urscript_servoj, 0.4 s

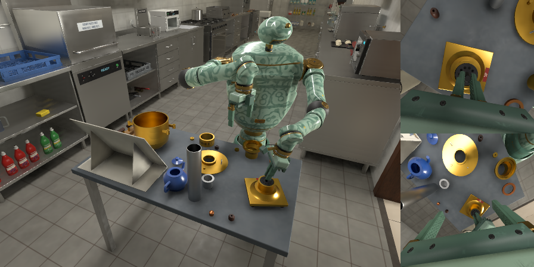R joints 105 33 -74 95 148 -139 -111, 513 -158 329, 0 0 -100, -74 67 -1, 110. L joints 80 -3 -63 46 97 -100 -14, 613 -28 115, 1 -25 -97, -100 -5 1, 13. Torso joints 259. Base. Camera 1390 -265 788, -85 -6 -52, -7 100 0
servoj([1.8363, 0.5776, -1.2861, 1.6628, 2.5830, -2.4202, -1.9446]) # right
rq_move(0) # right
servoj([1.3907, -0.0441, -1.1077, 0.8086, 1.6951, -1.7490, -0.2429]) # left
rq_move(225) # left
set_torso([0.259])
set_base([0.000, 0.000, 0.0000])

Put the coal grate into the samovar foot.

servoj([1.3774, -0.0506, -1.1106, 0.7927, 1.6777, -1.7268, -0.2623]) # left
rq_move(255) # left
